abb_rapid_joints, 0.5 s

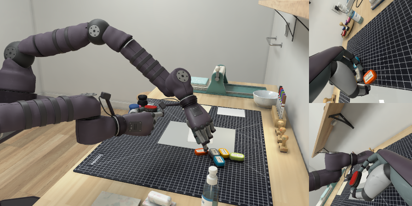R joints 40 78 68 103 -11 -9 5, 659 105 170, -1 99 -13, 100 1 1, 27, tips 15 12 140, 15 70 140, 7 37 65, -9 37 57, -23 36 52. L joints 3 64 -10 63 -137 -25 69, 836 164 37, 29 18 -94, -52 85 0, 26, tips 15 -12 140, 15 -71 141, 6 -35 80, -9 -32 70, -23 -32 63. Torso joints 490. Camera 930 -747 527, -27 90 -35, 96 29 1
T_ROB_R: MoveAbsJ [40.0,77.9,67.5,103.4,-11.5,-8.6,4.7], vmax, fine, tool0;
T_ROB_R: g_MoveTo 26.6;
T_ROB_R: Set_thumb [14.7,12.0,139.5];
T_ROB_R: Set_index [15.4,70.0,140.3];
T_ROB_R: Set_middle [6.7,37.1,65.2];
T_ROB_R: Set_ring [-8.9,36.5,57.3];
T_ROB_R: Set_little [-23.2,35.9,52.0];
T_ROB_L: MoveAbsJ [3.2,64.3,-10.0,63.5,-136.9,-24.9,68.7], vmax, fine, tool0;
T_ROB_L: g_MoveTo 25.6;
T_ROB_L: Set_thumb [14.7,-12.4,139.6];
T_ROB_L: Set_index [14.6,-71.0,140.6];
T_ROB_L: Set_middle [6.4,-35.1,79.8];
T_ROB_L: Set_ring [-8.9,-32.1,70.1];
T_ROB_L: Set_little [-22.6,-32.0,62.6];
Set_torso [489.7];

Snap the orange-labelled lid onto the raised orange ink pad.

T_ROB_R: g_MoveTo 11.6;
T_ROB_R: Set_thumb [17.1,37.8,134.5];
T_ROB_R: Set_index [17.4,43.4,131.0];
T_ROB_R: Set_middle [6.7,37.2,65.1];
T_ROB_R: Set_ring [-8.9,36.6,57.2];
T_ROB_L: MoveAbsJ [4.3,66.2,-8.8,63.2,-135.8,-23.2,66.7], vmax, fine, tool0;
T_ROB_L: g_MoveTo 24.5;
T_ROB_L: Set_thumb [14.7,-14.8,139.6];
T_ROB_L: Set_index [14.6,-68.4,140.5];
T_ROB_L: Set_middle [6.4,-35.1,79.9];
T_ROB_L: Set_ring [-9.0,-32.1,69.6];
T_ROB_L: Set_little [-22.7,-31.9,62.0];
